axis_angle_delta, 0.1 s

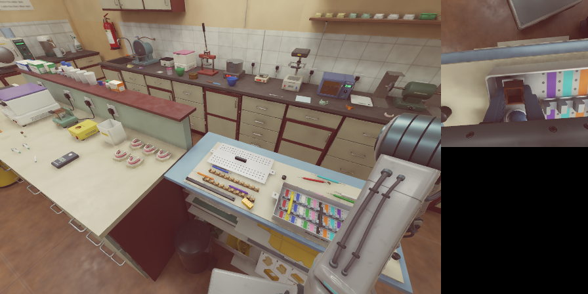R 348 -299 32, 0 0 -100, 31 95 0, 25. Base. Camera 7 165 725, 75 14 -64, 18 -98 0

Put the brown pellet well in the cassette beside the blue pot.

position: -0.1 0.0 0.0; gripper: 3.5
base: 0.0 0.0 0.0
